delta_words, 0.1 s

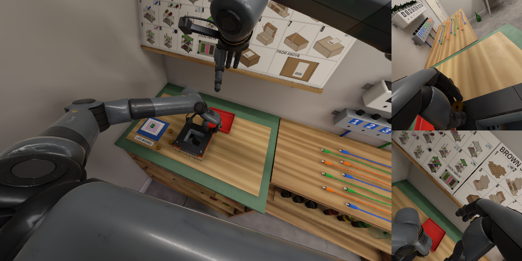R 77 259 377, 0 100 0, 27 0 96, 96, tips 17 -13 122, 29 106 123, 6 107 125, -18 107 121. L 79 609 415, -1 100 -1, -99 -1 11, 18, tips 16 -28 123, 25 -62 124, 6 -63 124, -13 -40 60. Base. Head 16 56. Camera 712, 0 83 56, 100 0 0

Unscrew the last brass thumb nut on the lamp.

R right 0 L right 2 near 1 ccw 20 close 15t503483495i499506498m500506498r500499498 B500500500
